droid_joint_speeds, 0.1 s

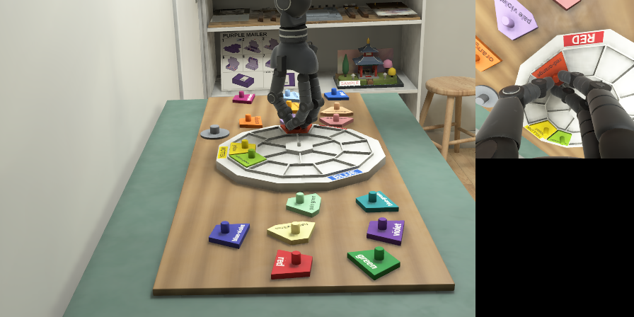R joints 125 33 -125 113 -65 20 4, 711 -175 61, 0 0 -100, -95 32 -1, 0, tips 0 -12 175, 15 14 178, -15 2 174. Torso joints 523. Base. Camera 265 1132 510, 38 -85 -36, -92 -39 -4

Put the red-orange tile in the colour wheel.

[0.02, 0.01, 0.00, -0.01, -0.02, 0.02, -0.03, 1.00, 0.000, -0.096, 0.036, 0.000, 0.133, 0.046, 0.000, 0.016, 0.006, -0.001, 0.000, 0.000, 0.00]
